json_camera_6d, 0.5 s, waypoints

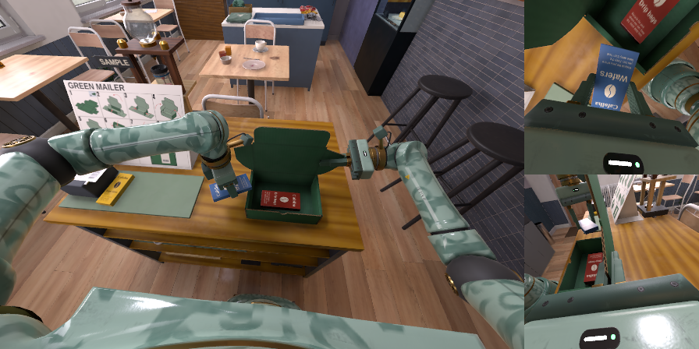R 186 -41 528, -96 4 28, 12 -85 52, 2. L -94 32 519, 9 57 82, 38 74 -56, 55. Base. Head 6 53. Camera 1347, 0 -61 -80
{"right": {"position": [0.186, -0.041, 0.528], "rotation": [-0.254, -0.532, -0.808, 0.118, -0.846, 0.520], "gripper": 0.002}, "left": {"position": [-0.094, 0.032, 0.519], "rotation": [0.920, -0.364, 0.146, 0.380, 0.738, -0.558], "gripper": 0.055}, "base": [0.000, 0.000, 0.000], "head": [0.099, 0.920]}

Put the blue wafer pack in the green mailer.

{"right": {"position": [0.187, -0.039, 0.530], "rotation": [-0.256, -0.536, -0.805, 0.119, -0.844, 0.524], "gripper": 0.000}, "left": {"position": [0.064, 0.041, 0.531], "rotation": [0.989, 0.009, -0.148, -0.098, 0.787, -0.610], "gripper": 0.054}, "base": [0.000, 0.000, 0.000], "head": [0.099, 0.919]}
